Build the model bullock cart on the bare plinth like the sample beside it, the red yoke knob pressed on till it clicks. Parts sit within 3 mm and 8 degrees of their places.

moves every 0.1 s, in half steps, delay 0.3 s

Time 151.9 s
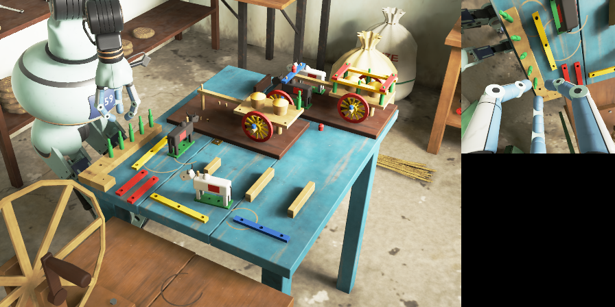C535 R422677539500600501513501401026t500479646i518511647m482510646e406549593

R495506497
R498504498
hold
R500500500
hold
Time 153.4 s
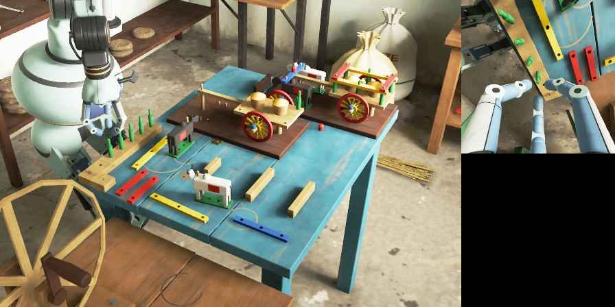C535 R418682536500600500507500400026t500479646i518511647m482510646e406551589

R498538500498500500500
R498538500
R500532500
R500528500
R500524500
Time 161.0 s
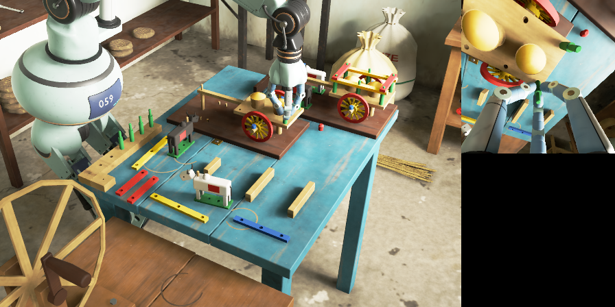C535 R529680552500600500587500450012t500486647i511507647m486508647e456590590

hold
hold
hold
hold
hold
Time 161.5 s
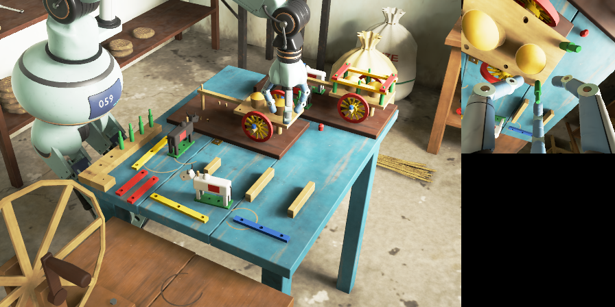C535 R529680552500600500587500450056t500463647i531518647m468518647e456590590

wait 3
R500498500
hold
R500494500
R500480500
R500464498
R494454493500504500500
R486454485500512500500
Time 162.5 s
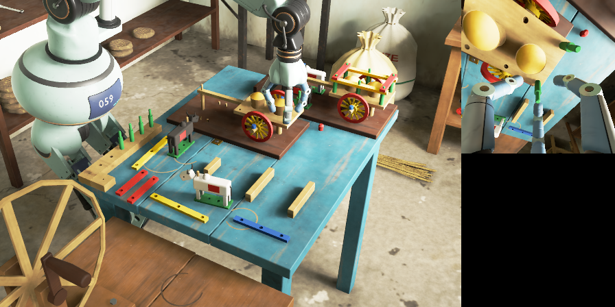C535 R529679552500600500587500450058t500463647i532519647m468519647e456589590

R469464462500528500500
R451482439500544500500
R442494425502552500500
R437498422502556500500
R435502422500556502500
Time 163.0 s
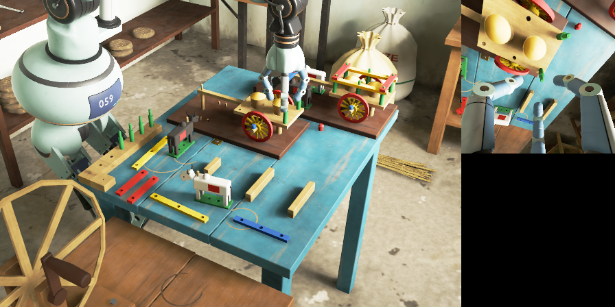C535 R524669546500600500578500437058t500463647i532519647m468519647e451583588

R437502422500556502500
R437500420500556500500
R437502422498556500500
R437508422498556500500
R437516422500554500500
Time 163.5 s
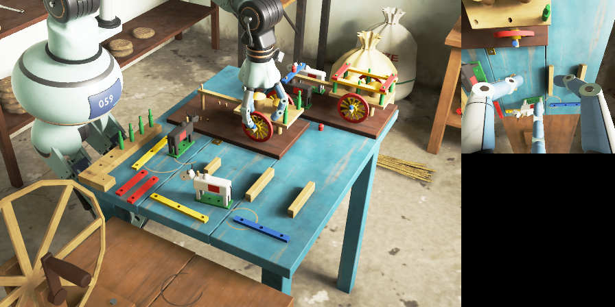C535 R507668525500600501536501407058t500463647i532519647m468519647e443582578

R440528425500552500500
R446538432500548500500
R457544446500540500500
R466542458498530500500
R480526474498518500500
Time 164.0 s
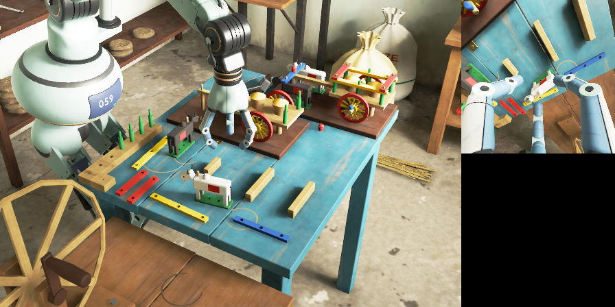C535 R491673504500600500485501401058t500463647i532519647m468519647e437587567

R489516488
R497506495500502500500
R500502498500502500500
hold
hold
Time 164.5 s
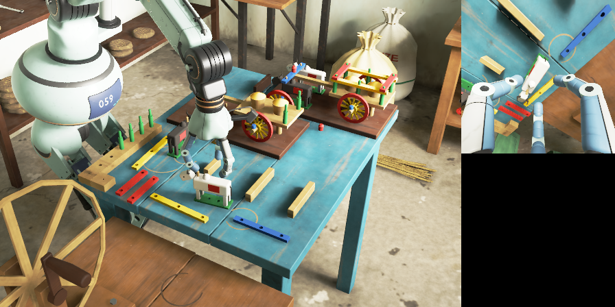C535 R484681496500600500466500406058t500463647i532519647m468519647e435592563

hold
R498518500
R496534501
R496540501
R497536503498502500500
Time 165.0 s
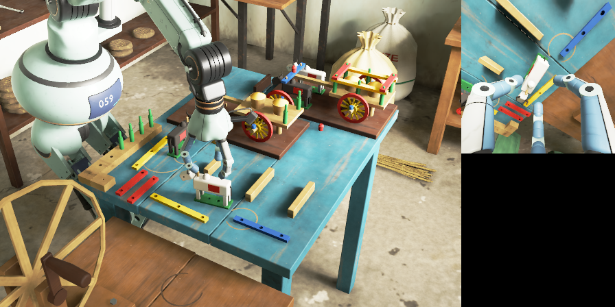C535 R484682496500600500465500406058t500463647i532519647m468519647e435592563

R498532502
R500526500
R500524500
R500522500
R500512500
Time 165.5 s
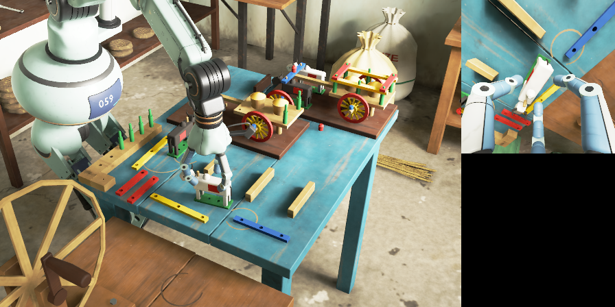C535 R483691496500600499464500407058t500463647i532519647m468519647e436595562

hold
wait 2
Rt500505500i495497500m505497500
hold
Rt500505500m505497500
Rt500505500i495497500m505497500
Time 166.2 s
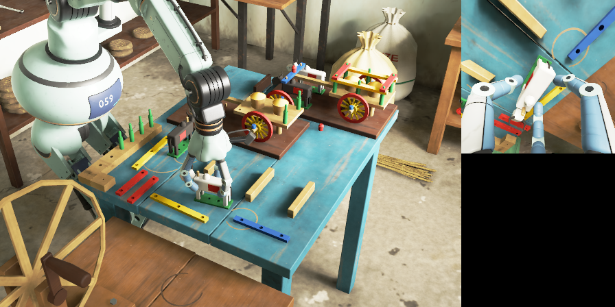C535 R483694496500600499464500407057t500463647i532519647m468519647e437597561

Rt500505500i495497500m505497500
Rt500505500m505497500
Rt500505500i495497500m505497500
Rt500500499i495497500m505497500
Rt500503499i497498499m503497499
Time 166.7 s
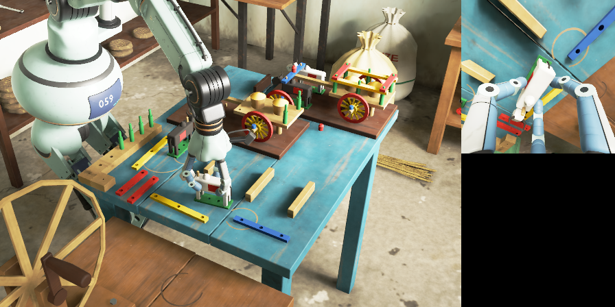C535 R483694496500600499464500407040t500472647i524514647m476514647e437597561

Rt500508497i494495496m507494496
Rt500513495i490493494m511492494
Rt500514495i490492494m511492494
Ri492491496m508492496
Ri495491498m505491497
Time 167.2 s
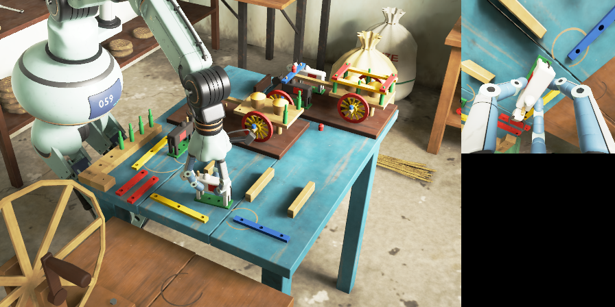C535 R483694496500600499464500407033t500473647i519513646m481512646e437597561

Rt500512496i493493497m507492496
hold
hold
R500482500
R500460500
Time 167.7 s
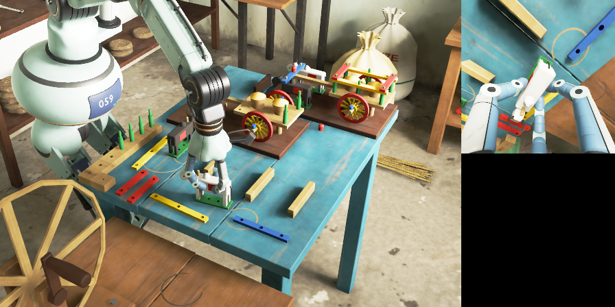C535 R483694496500600499464500407027t500473647i515512645m485512645e437597561

R500432500
R500414502t500513495i496492496
R500402510
R500404527
R503426557502502502500
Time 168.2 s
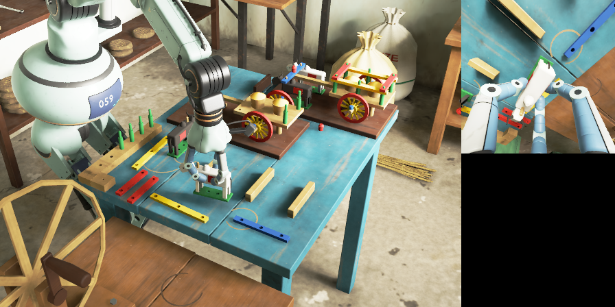C535 R483683496500600499464499407026t500473647i513512644m486512644e435590563

R503454585502504502500i497492498m504492497
R505476603500506500500i495493497m506493496
R503492606500506500500
R504498608
R504500608502504502500
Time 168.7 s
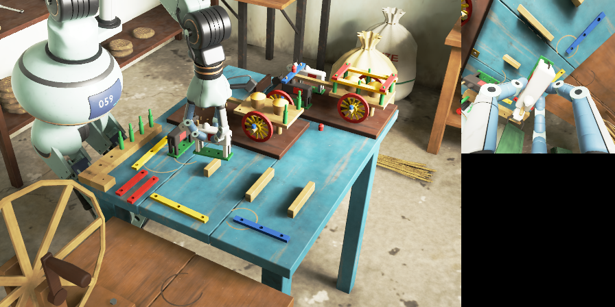C535 R484664511500600499462500407026t500473647i513512644m486512644e432572577

R504500608502506500500
R504498608
R504498608502504500500
R503498606502506502500
R504498608
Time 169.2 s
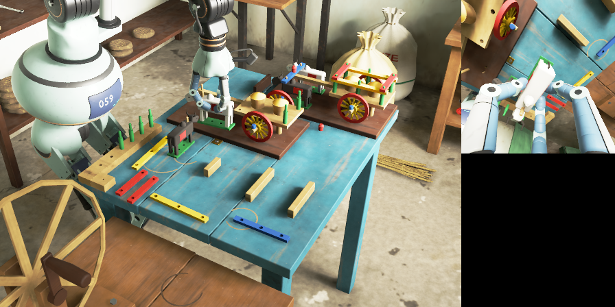C535 R485664540500600499458499409025t500473647i513512644m487512644e428558593

R504500610500504500500
R505500612502506500500
R504500608502506500500
R504502608
R503510606502504500500
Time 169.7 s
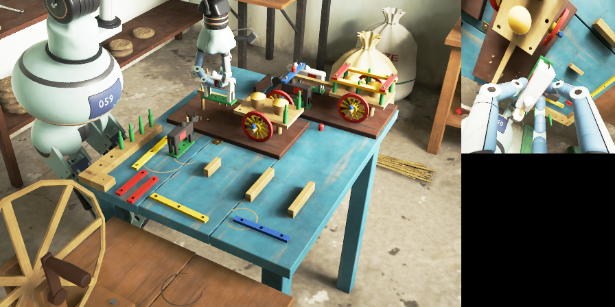C535 R486664570500600499454499411025t500473647i513512644m488512644e423551606

R504534589502504500500
R504562571
R502576545502502502500
R500574518
R499554504
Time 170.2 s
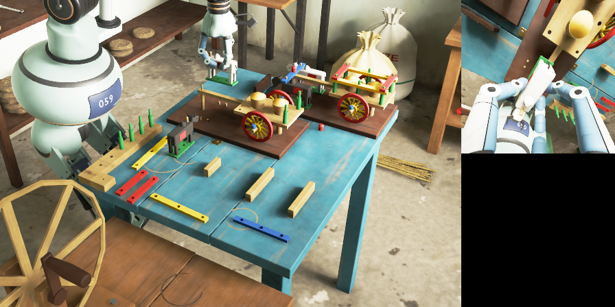C535 R487669597500600499451499413025t500473647i513512644m488512644e424550613

R500528500
R500510500500500498500
R500504500
hold
hold
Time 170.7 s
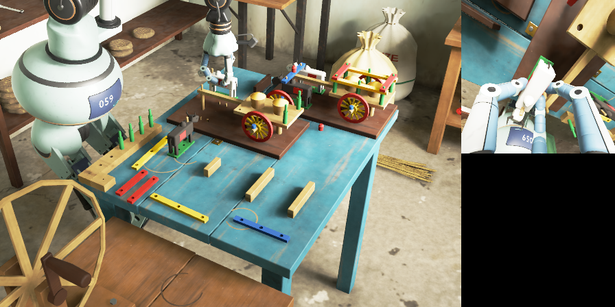C535 R487684601500600500450500413025t500473647i513512644m488512644e432555612

hold
R500506500506500499500
R500512498510502498500
R499516496512502499500
R497516497512502499500
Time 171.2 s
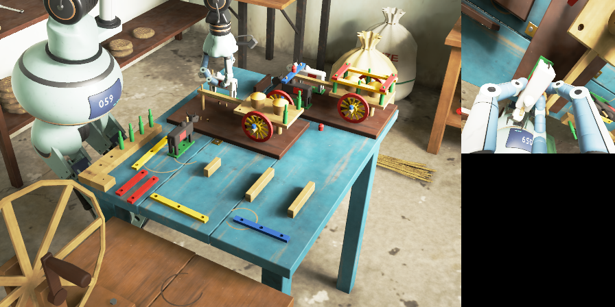C535 R487684601500600501450501413025t500473647i513512644m488512644e432555612

R500516498508502498500
R500516500
R500514502
R500512500
hold
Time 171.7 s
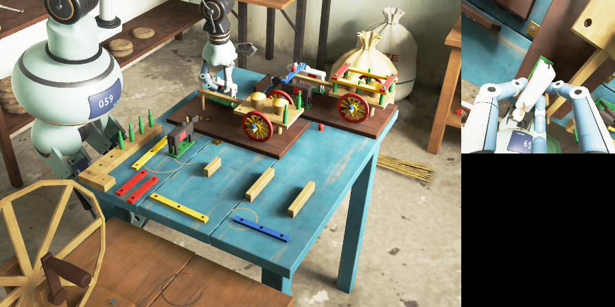C535 R487689601501600509448509415025t500473647i513512644m488512644e435557609

R500502500
hold
hold
Ri495494497m504494497
Rt500508497i500496499m500496499
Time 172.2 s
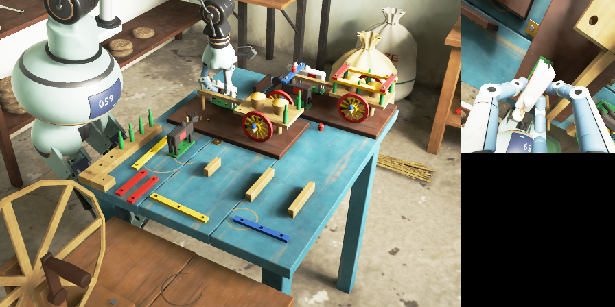C535 R487691601502600509449508415025t500473647i513512644m488512643e436558608

Rt500500499i509502502m491502502
Rt500494500i515505503m484505503
Rt500493500i516505503m484506503
Rt500494500i513504502m488504502
Rt500498500i505502500m495501500
Ri501500500
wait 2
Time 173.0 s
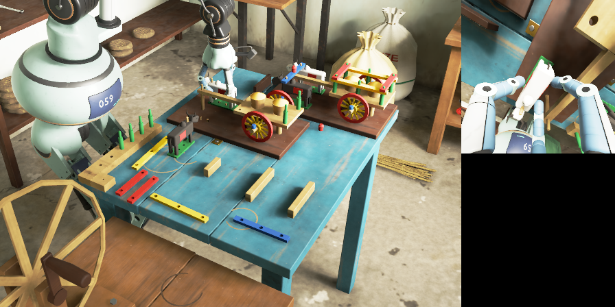C535 R487690601502600509449508415052t500466647i530517647m471518647e436558609

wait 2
R500498500
R500496500
R500494500
R500484500
R500470500
R500458500
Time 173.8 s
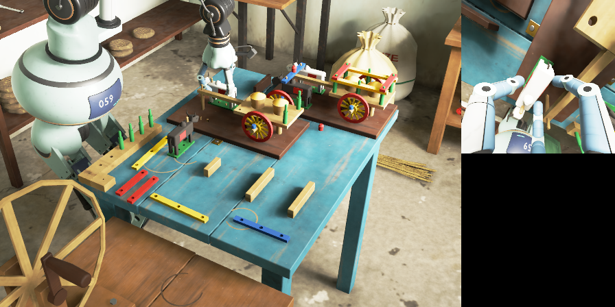C535 R487690601501600509449508415052t500466647i530517647m470517646e435558609

R500454500
R500456500
R500466500
R500482500
R500494500
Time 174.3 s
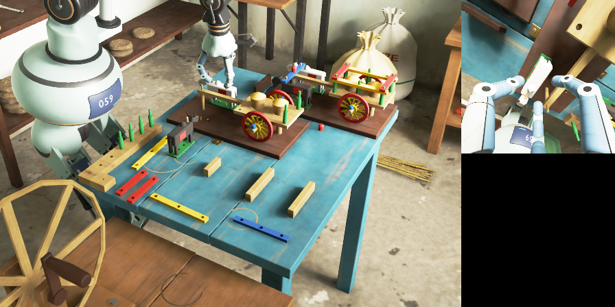C535 R487679601502600509448509415052t500466647i530517647m470517646e429553611

hold
R500500500
R498498498t500506500i495497500m505498500
R486490493500502500500t500512500i489494500m510495500
R471482482498508500500t500512500m510495500
R448484469497514503500t500503499i495497498m504498499
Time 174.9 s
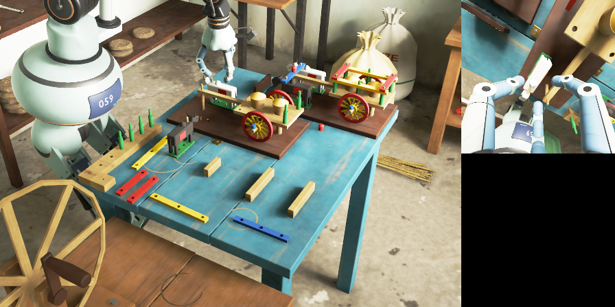C535 R486677601502600509449508415050t500467647i529517647m471517646e427552611

R429492457497518503500t500513494i483490491m517490492
R417498451497522503500t500505499i494497498m505497499
R410500446495524503500t500514494i484491492m516490492
R410500446495522503500t500495503i507504504m494503504
R412502448495522503500
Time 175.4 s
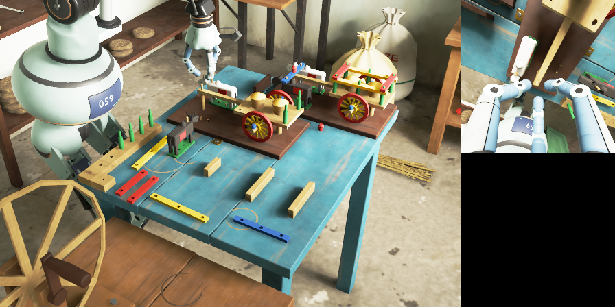C535 R471674592501600507437506422013t500484643i511507642m487508642e417547611

R412508446495524503500
R417516449495522503500
R429528457494518501500i502501501
R445534467496514501500
R467528479498508502500
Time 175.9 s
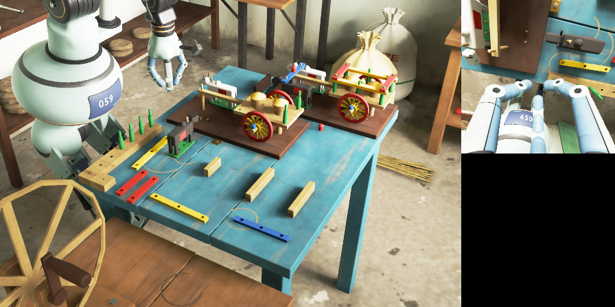C535 R447676577501600502422502438025t500479646i518510646m482510646e407544611

R485516489498504502500
R493508497
hold
hold
hold
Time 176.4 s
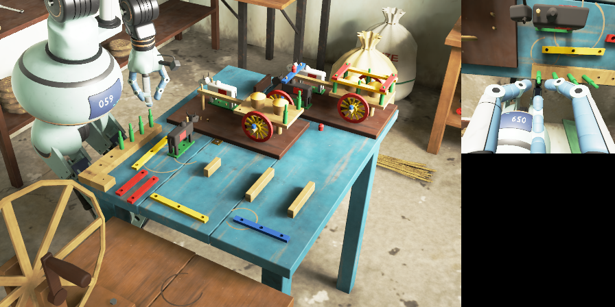C535 R439681572500600501418501443026t500479646i518511646m482510646e409545607

hold
R500518500
R498534500
R498542500498502500500
R498540500
R498534502
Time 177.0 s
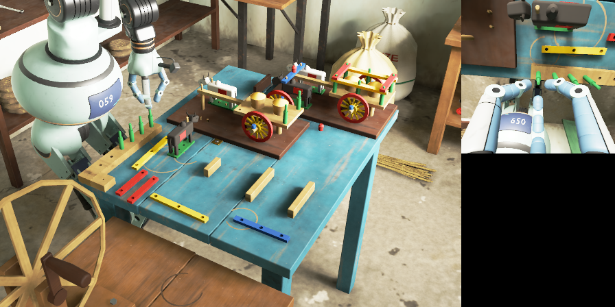C535 R439685572500600500418500443026t500479646i518511646m482510646e411547604

R498528500
R500524500
R500522500
R500512500
hold
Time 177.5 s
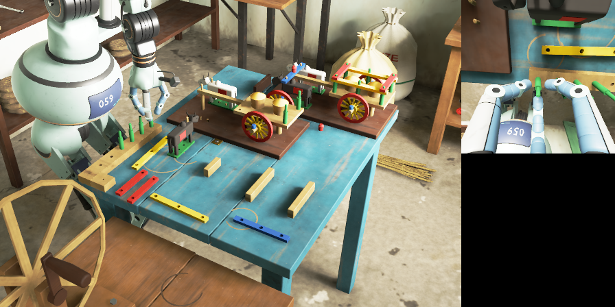C535 R438694572500600500417500444026t500479646i518511646m482510646e418551598

hold
Rt500504500i496498500m504498500
hold
Rt500504500i496498500m504498500
Rt500504500i496498500m504498500
Rt500504500i496498500m504498500
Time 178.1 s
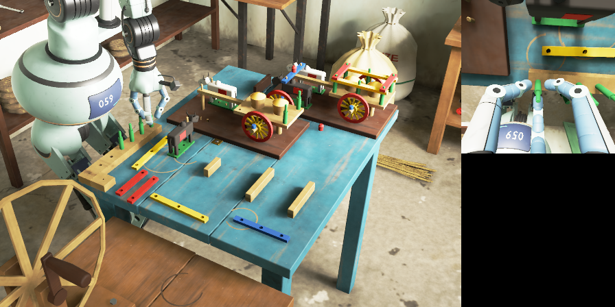C535 R438696572500600499417500444021t500482646i516510646m484509646e419552597

Rt500504500i496497500m504498500
Rt500504500i496497500m504497500
Rt500504500i496497500m504497500
Rt500501499i498499499m502499499
Rt500503498i495497497m505497497
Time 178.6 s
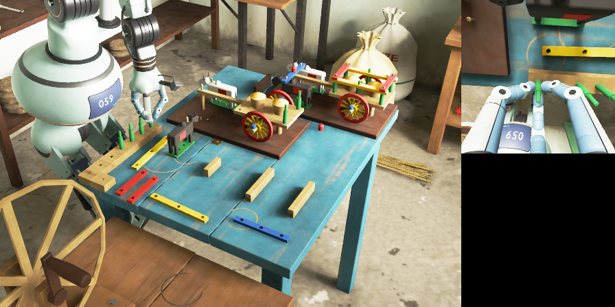C535 R438696572500600499417500444010t500487647i511507647m489507647e419552597

hold
hold
R500484500
R500464500
R500448500
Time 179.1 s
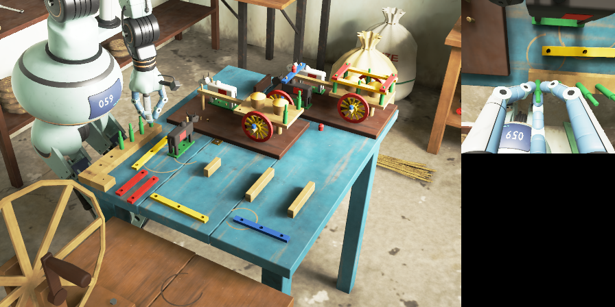C535 R438696572500600499417500444008t500487646i510506647m490506647e419552597

R500436500
R502418500500498500500
R510402500500494500500
R535406502500482500500
R565424506502468502500
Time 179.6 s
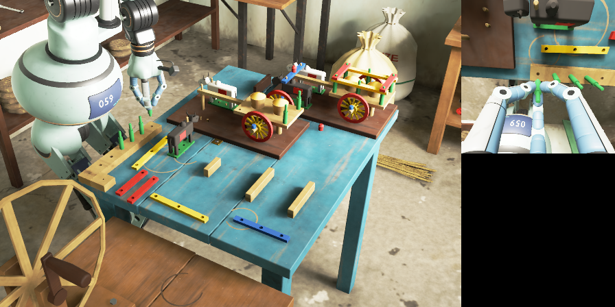C535 R439680572500600499417500444008t500487646i510506647m490506647e408544608

R592456506502456502500
R606484507500448500500
R612498508500444500500
R612502508502444500500
R610502508502446500500
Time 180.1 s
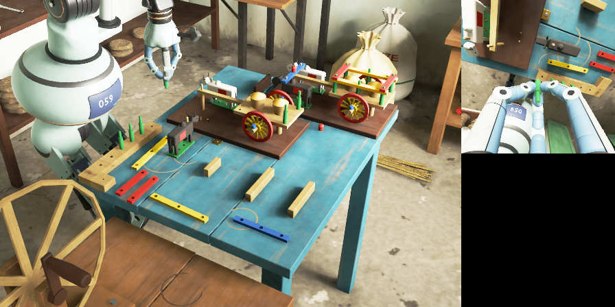C535 R457664574500600499439499420008t500487646i510506647m490506647e406543613

R612502508500446498500
R612502508500446498500
R612502508502444498500
R610502508502446498500
R610500508500444498500
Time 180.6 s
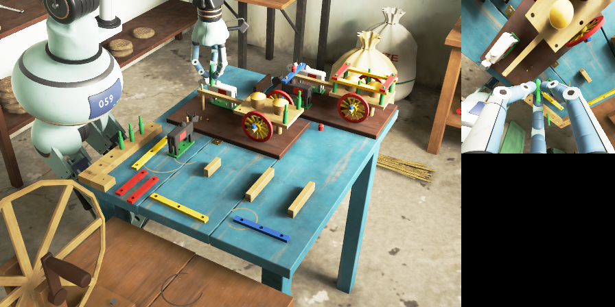C535 R488664576499600499487499401008t500487646i510506647m490506647e424551607

R608502508500444498500
R607508509500448498500
R583532506500460498500
R556550504500472498500
R527544502502486498500
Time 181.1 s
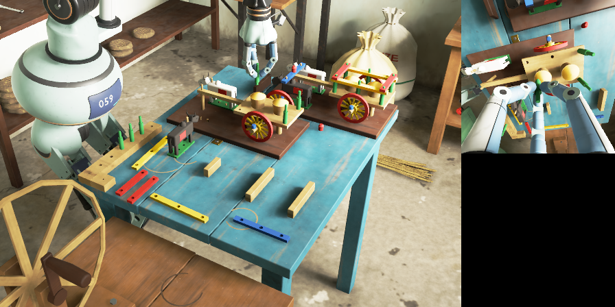C535 R517664578499600500538500407008t500487646i510506647m490506647e443565604

R508528500
R500514498500500500500
hold
hold
R500500500
